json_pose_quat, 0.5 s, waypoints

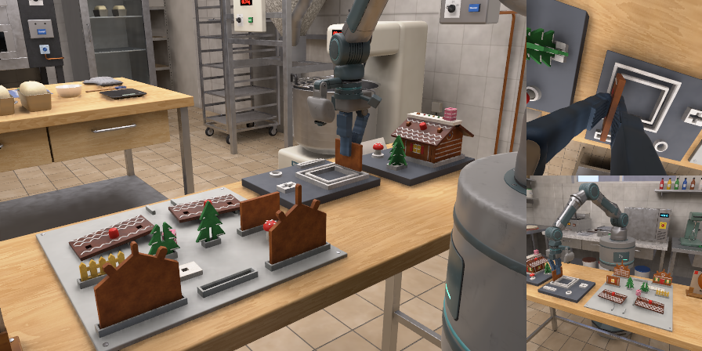R 427 -507 903, -1 0 -100, 56 83 -1, 7. Base. Camera 186 632 1236, 36 -87 -33, -93 -37 -3
{"arm": {"position": [0.427, -0.507, 0.903], "rotation": [0.004, -0.290, -0.957, 0.002], "gripper": 0.007}, "base": [0.000, 0.000, 0.000]}

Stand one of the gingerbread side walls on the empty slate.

{"arm": {"position": [0.426, -0.508, 0.890], "gripper": 0.004}}
